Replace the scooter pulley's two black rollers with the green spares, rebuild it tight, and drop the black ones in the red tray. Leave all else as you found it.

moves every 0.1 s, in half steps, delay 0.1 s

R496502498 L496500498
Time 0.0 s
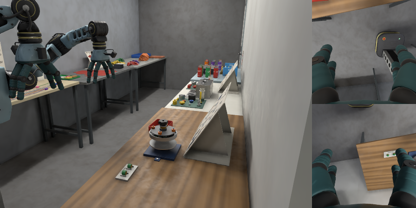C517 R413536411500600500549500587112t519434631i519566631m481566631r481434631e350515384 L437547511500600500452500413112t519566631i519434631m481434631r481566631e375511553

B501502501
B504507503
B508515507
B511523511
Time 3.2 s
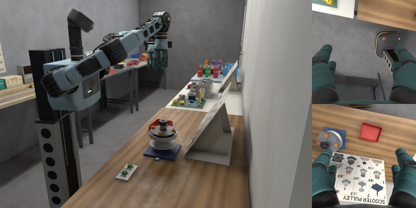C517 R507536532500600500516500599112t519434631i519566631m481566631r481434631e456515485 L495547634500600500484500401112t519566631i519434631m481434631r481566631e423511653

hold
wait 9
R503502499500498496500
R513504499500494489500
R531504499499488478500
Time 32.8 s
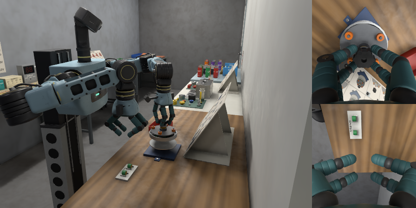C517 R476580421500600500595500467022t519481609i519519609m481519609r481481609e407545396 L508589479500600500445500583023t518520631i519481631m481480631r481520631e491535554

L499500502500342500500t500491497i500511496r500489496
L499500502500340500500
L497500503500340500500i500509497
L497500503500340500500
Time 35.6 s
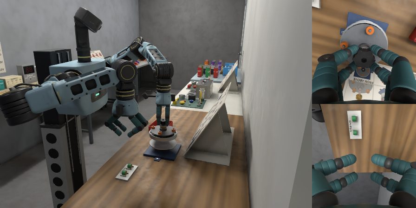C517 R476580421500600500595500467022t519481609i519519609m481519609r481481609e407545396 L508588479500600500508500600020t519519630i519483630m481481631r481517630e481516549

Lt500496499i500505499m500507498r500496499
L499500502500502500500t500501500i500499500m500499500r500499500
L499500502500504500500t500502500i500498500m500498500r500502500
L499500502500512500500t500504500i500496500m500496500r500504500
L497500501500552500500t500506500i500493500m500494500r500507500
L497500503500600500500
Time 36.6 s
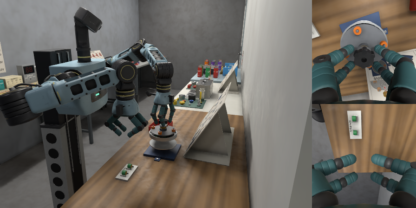C517 R476580421500600500595500467022t519481609i519519609m481519609r481481609e407545396 L508588479500600500567500574036t519526631i519474631m481474631r481525631e483519550

L497502501498660499500
L498500504500658500500
L497502501500660500500
L499500502500658500500
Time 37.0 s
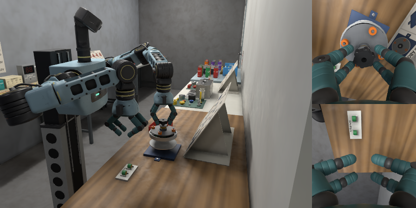C517 R476580421500600500595500467022t519481609i519519609m481519609r481481609e407545396 L508588479500600500600500493036t519526631i519474631m481474631r481527631e486523552

L499502502498658499500e509516504
L498502504498658499500
L498502504498660499500
L497500503500660500500
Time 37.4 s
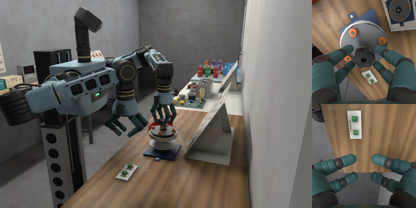C517 R476580421500600500595500467022t519481609i519519609m481519609r481481609e407545396 L508588479500600500557500418037t519526631i519474631m481474631r481527631e488526553

L497500501500660500500
L499500502498658499500
L499502502498658499500
L499502502498658499500
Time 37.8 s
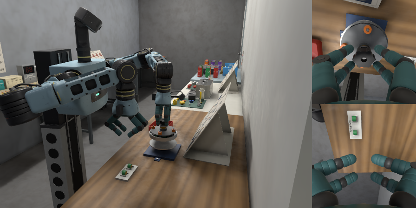C517 R476580421500600500595500467022t519481609i519519609m481519609r481481609e407545396 L508588479500600500471500404037t519526631i519474631m481474631r481527631e489529553

L499502502500660500500
L499502502500660500500
L497502501500660500500
L497502503498658499500e504506502
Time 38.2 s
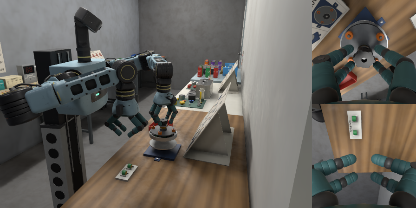C517 R476580421500600500595500467022t519481609i519519609m481519609r481481609e407545396 L508588479500600500407500463037t519526631i519474631m481474631r481527631e490532554

L498500504498658499500
L498500504500658500500
L499500502500660500500
L499502502500652500500
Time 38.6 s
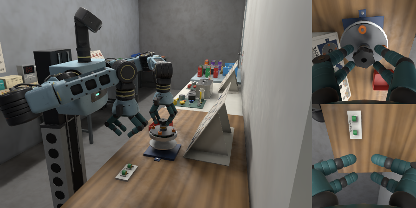C517 R476580421500600500595500467022t519481609i519519609m481519609r481481609e407545396 L508588480500600500413500549037t519526631i519474631m481474631r481527631e491534554

L499502502500610500500
hold
L497500501500522500500
L497500501
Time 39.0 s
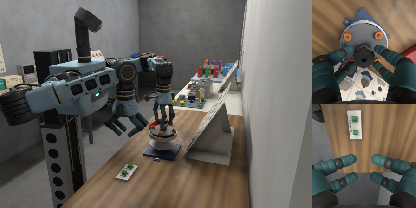C517 R476580421500600500595500467022t519481609i519519609m481519609r481481609e407545396 L508588480500600500464500593037t519526631i519474631m481474631r481527631e491535554

hold
hold
L499502502500498500500t500496500i500504500m500505500r500496500
hold
L499502502500496500500t500496500i500504500m500505500
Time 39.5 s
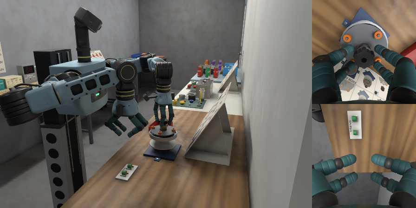C517 R476580421500600500595500467022t519481609i519519609m481519609r481481609e407545396 L508588479500600500466500594035t519526631i519474631m481474631r481526631e491535554

L499500502500488500500t500496500i500504500m500505500r500496500
L498500504500448500500t500496500i500504500r500496500
L498500504500400500500i500504500
L497500503500364500500t499500500i500501500r500499500
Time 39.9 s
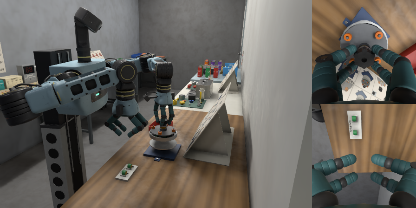C517 R476580421500600500595500467022t519481609i519519609m481519609r481481609e407545396 L508588479500600500458500591025t519520631i519479631m481480631r481521631e491535554

L499500502500348500500t500498499i500506498m500506498r500495498
L499500502500342500500t500495498i500511496m500511496r500490497
L499500502500340500500t500493498i500512496m500511496r500488496e495482496
L497500501500340500500
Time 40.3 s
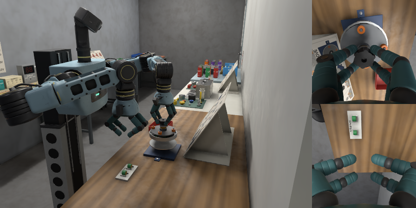C517 R476580421500600500595500467022t519481609i519519609m481519609r481481609e407545396 L508588479500600500406500534021t519517630i519481630m481485630r481520630e491534554

L497500503500340500500t500497499
L497500501501340498500t500498499
L497500501501340498500
L497500501500342500500
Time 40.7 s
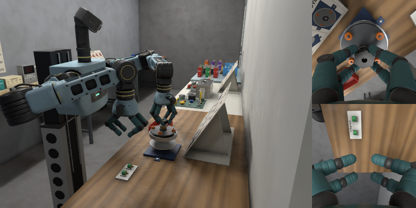C517 R476580421500600500595500467022t519481609i519519609m481519609r481481609e407545396 L508588480500600500415500447017t519515629i519481630m481487629r481520630e490531554

L497500501500342500500
L497500501500342500500e493480497
L497500501500340500500i500511496
L497500501500340500500
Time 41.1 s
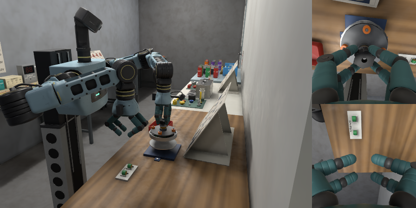C517 R476580421500600500595500467022t519481609i519519609m481519609r481481609e407545396 L508588480500600500488500401017t519515629i519481630m481487629r481520630e489529554

L499500502500340500500
L499500502502340501500
L500500500502340501500
L499500502502340501500e485474489
